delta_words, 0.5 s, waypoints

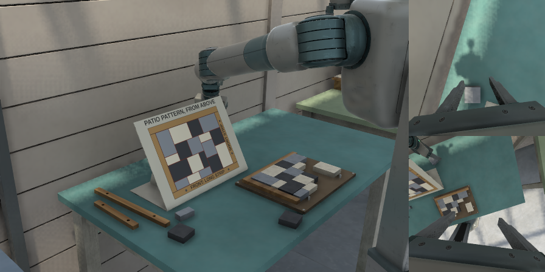R 497 270 1555, 0 100 0, 94 0 35, 128. L 38 677 1720, 4 98 18, 95 2 -30, 73. Base. Camera 1628, 0 38 93, 100 -1 0

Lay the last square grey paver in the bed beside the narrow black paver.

R left 2 up 1 near 1 tipaway 0 L left 40 down 7 near 40 tipaway 1 cw 8 tipright 1 B500500500
